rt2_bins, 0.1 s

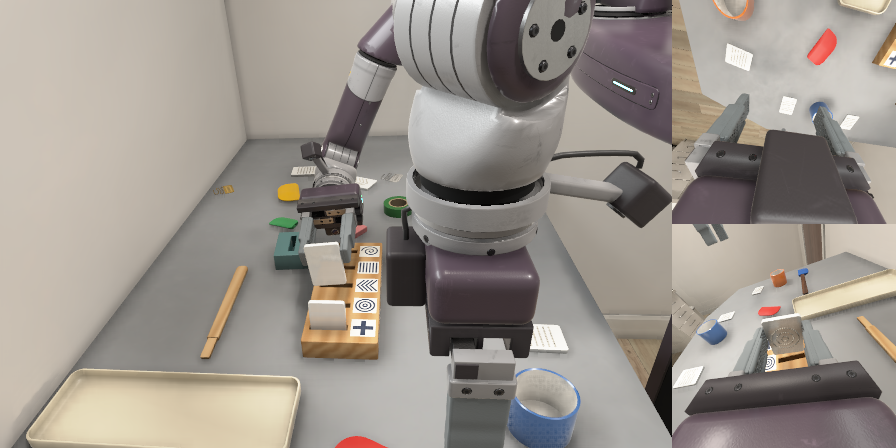R 499 57 110, 0 97 -24, 99 -3 -11, 49. L 360 399 230, 0 0 -100, 0 -100 0, 94. Base. Camera 402 628 484, 12 -86 -49, -99 -10 -6

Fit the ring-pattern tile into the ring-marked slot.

0 128 129 126 130 123 129 150 128 128 128 128 128 128 0 128 128 128
